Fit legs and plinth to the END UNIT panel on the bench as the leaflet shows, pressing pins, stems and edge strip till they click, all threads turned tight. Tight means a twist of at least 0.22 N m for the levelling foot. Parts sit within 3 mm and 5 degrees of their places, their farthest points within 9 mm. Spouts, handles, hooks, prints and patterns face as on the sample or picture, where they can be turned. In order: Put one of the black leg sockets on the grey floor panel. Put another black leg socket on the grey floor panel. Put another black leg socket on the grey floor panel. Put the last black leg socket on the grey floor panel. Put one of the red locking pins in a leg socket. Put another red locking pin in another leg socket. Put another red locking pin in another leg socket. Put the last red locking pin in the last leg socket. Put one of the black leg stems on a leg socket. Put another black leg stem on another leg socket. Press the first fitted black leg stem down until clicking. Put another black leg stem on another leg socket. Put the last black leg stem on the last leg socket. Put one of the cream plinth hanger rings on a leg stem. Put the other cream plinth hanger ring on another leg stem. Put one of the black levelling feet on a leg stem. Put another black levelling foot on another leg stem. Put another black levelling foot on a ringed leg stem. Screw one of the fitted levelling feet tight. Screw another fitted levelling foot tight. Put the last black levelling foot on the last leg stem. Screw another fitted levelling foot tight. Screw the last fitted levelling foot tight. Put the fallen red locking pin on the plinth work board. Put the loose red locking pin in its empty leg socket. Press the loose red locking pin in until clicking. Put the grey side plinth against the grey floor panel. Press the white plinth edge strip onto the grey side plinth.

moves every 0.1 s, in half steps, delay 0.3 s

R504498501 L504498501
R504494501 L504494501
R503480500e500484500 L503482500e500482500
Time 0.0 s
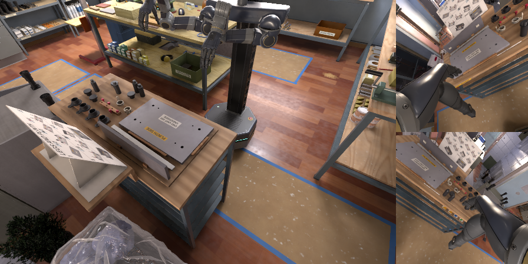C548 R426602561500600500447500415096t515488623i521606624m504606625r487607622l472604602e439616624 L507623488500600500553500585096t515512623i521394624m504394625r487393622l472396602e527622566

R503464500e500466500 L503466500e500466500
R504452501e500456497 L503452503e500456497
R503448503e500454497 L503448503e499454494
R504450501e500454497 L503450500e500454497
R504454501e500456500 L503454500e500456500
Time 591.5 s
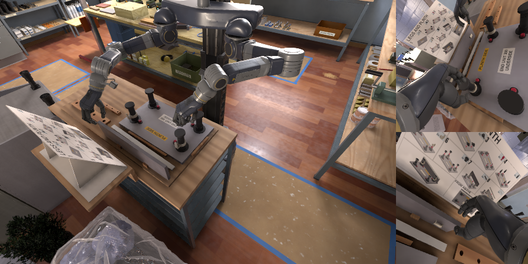C548 R377649412496600495441493419032t515523624i524570625m506571625r490540567l479539560e381618513 L481640393498600500598502522031t515476624i523430625m506430625r490460566l479461559e582593423

L461510431499462502500e441484480
L461514431497464500500e431486479
L462518430496464502500e430494481
L463524432496464502500e429504482
L466524438496466502500e429508485
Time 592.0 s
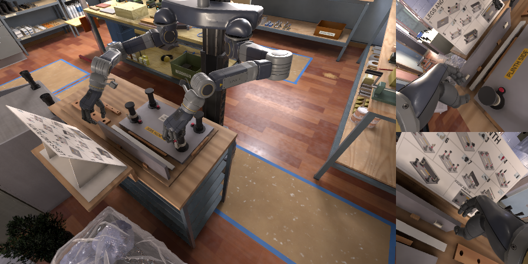C548 R377649412496600495441493419032t515523624i524570625m506571625r490540567l479539560e381618513 L471642374497600499584503554032t515477625i523430625m506430625r490460566l479461560e568590417

L473520451499474502500e441510490
L481512466499482502500
L490506481497488500500
L496504489497494500500
L499502494
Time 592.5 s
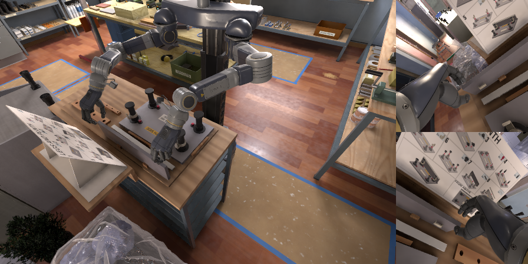C548 R377649412496600495441493419032t515523624i524570625m506571625r490540567l479539560e381618513 L461648356497600496564505577032t515477625i523430625m506430625r490460566l479461560e551591413

L498502499500498500500
hold
hold
L503498503
hold
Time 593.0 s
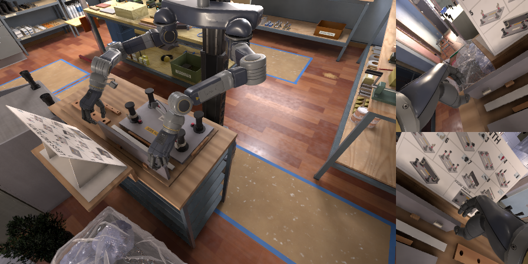C548 R377649412496600495441493419032t515523624i524570625m506571625r490540567l479539560e381618513 L459650352497600495559506581032t515477625i523430625m506430625r490460566l479461560e547592412

hold
hold
hold
L502496501
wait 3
R502512501 L500512503
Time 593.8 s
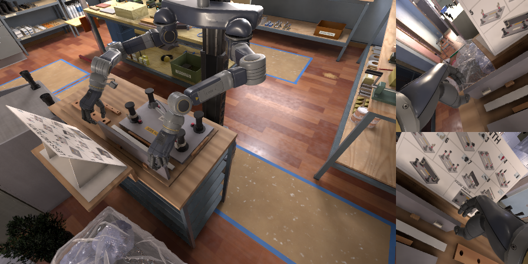C548 R377649412496600495441493419032t515523624i524570625m506571625r490540567l479539560e381618513 L459650352497600495559506581032t515477625i523430625m506430625r490460566l479461560e547592412

R500526500 L497526503
R499536502 L496536502
R500540503t500505500i500496500m500496500 L499538502t500495500i500504500m500504500
R500536503t500506500i500495500m500495500 L502536501t500494500i500505500e491516498
R502528501i500495500m500495500 L503528503t500494500i500505500m500505500
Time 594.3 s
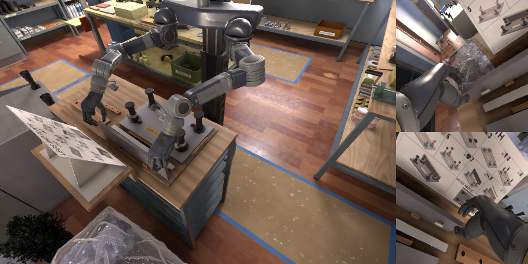C548 R377653412496600495441493419032t515523624i524570625m506571625r490540567l479539560e382619513 L458653353497600495559506581032t515477625i523430625m506430625r490460566l479461560e546593412

R502514501t500505500i500495500m500495500 L503514503t500495500i500505500m500505500
R502504501t500504500i500495500m500495500 Lt500496500i500505500m500505500
Rt500504500i500495500m500495500 Lt500495500i500505500m500505500
Rt500505500i500495500m500495500 Lt500495500i500505500m500505500
Rt500505500i500495500m500495500 Lt500499500i500505500m500505500
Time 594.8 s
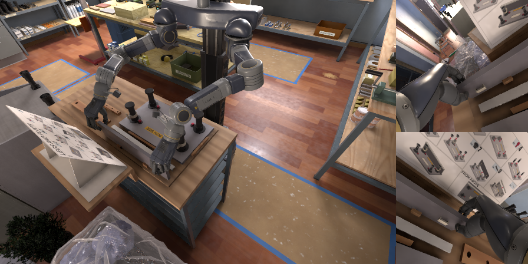C548 R377661412496600495441493419018t515530625i524564625m506564625r490540567l479539560e383624514 L458661352497600495559506581018t515469625i523437625m506436625r490460566l479461560e545597412

Rt500502500i500499500m500499500 Lt500495498i500502499m500501499
Rt500509497i499496499m500496498r500500498l500500499 Lt501487496i499505498m500504498r500500498l500500498
Rt501518493i498493497m500493496r500500497l501500497 Lt502478492i498508496m500507496r500500497
Rt502522491i498490496m499490495r500500497 Lt502477492i498510496m500509496r500500497l501500497
Ri498490496r500500497l501501497 Li498511496m499510496r500500497
Rt502521492i498489496m499489495r500500497l501500497 Lt502479492r500500497l501499497
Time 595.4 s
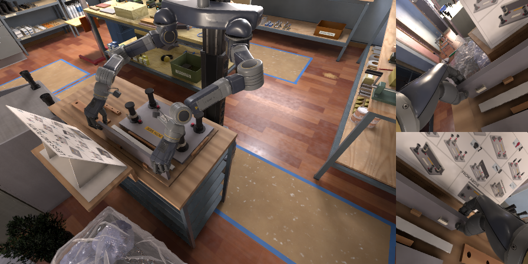C548 R377661412496600495441493419012t515533625i524559626m506560626r490540566l478539560e383624514 L458661352497600495559506581011t515467624i524441626m506441625r490460566l479461559e545597412

Rr500500497l500500498 Lm499510495r500500497
Rr500500497l500500498 Lr500500497l500500498
L502498501r500499497l500500498
R500496503r500501497l500501498 L502496501
R500486503 L502486501r500499498l500499498
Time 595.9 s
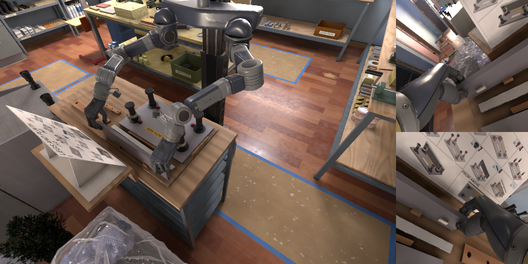C548 R377661412496600495441493419009t515534624i523559625m506559625r490540561l479539555e383624514 L458661353497600495559506581009t515465624i523441625m506441625r490460561l479460555e545597412

R503474503 L502474501
R503460503r500501498l500501498e496474492 L503460503
R503450505 L503452505r499499499l500499499
R508452512 L510452513
R516460524r499502499 L518462525
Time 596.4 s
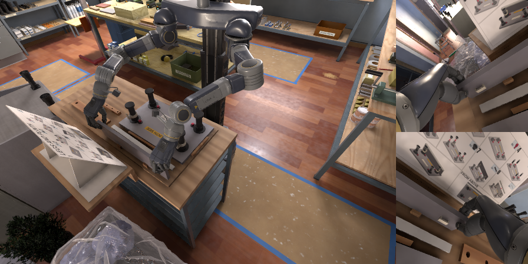C548 R377659412496600495441494419009t515534624i523559625m506559625r490541558l479540553e382623514 L458659352497600495559506581009t515465624i523441625m506441625r490459557l479459552e546596412

R528478539 L528478539e533476507
R539492550 L537492549e544476510
R542498556 L542498556e545478512
R540500555 L542500556
R534500547e495506527 L536500548e539500509
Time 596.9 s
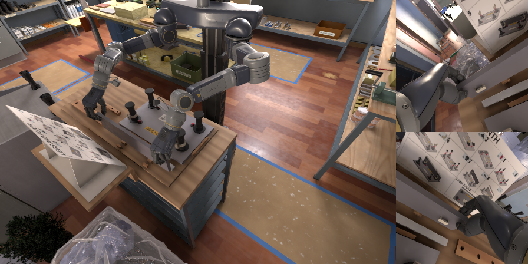C548 R380649416496600495442493419009t515534624i523559625m506559625r490543556l478541551e381619516 L462649357497600495559506581009t515465624i523441625m506441625r490458556l478458551e551589413

R526500537e496502520 L526500537e533516504
R516498524e498500512 L516500524
R511498515 L511498515
R508498509 L506498508
R505498507 L505496507
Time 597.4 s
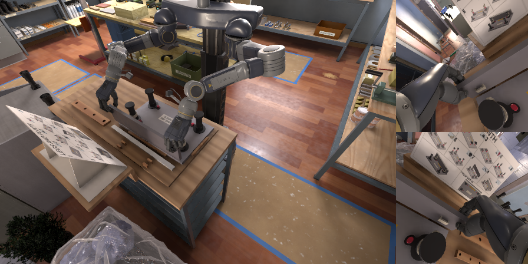C548 R390649429496600494441493419009t515534624i523559625m506559625r490543556l478541551e379621525 L471649370497600495559506581009t515465624i523441625m506441625r490458556l478458551e564587416

hold
hold
hold
hold
L500498503
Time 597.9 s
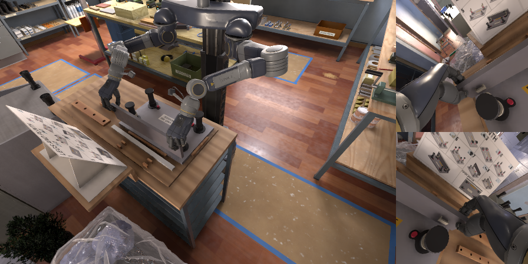C548 R391650431496600495441493419009t515534624i523559625m506559625r490543556l478541551e379622526 L473650372497600495559506581009t515465624i523441625m506441625r490458556l478458551e566587417

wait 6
R507498511 L507498511e506510499
R512498517 L512498517e513516500
R513496519 L513498519e513518500
R511498515 L511498515e510516501
R508504509 L508506509
R503510505 L502510504
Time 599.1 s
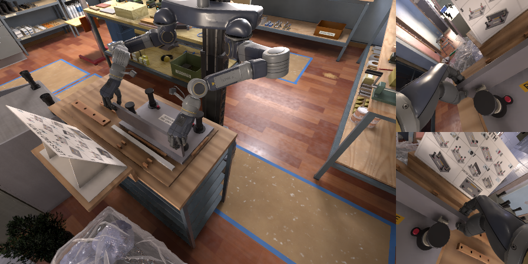C548 R392650434496600495441493419009t515534624i523559625m506559625r490543556l478541551e379622527 L474650374497600495559506581009t515465624i523441625m506441625r490458556l478458551e568588417

R500512503 L500512503
R500512503 L500510503
R500512503 L502512504
R502512501 L503512503
R502506501 L502508501
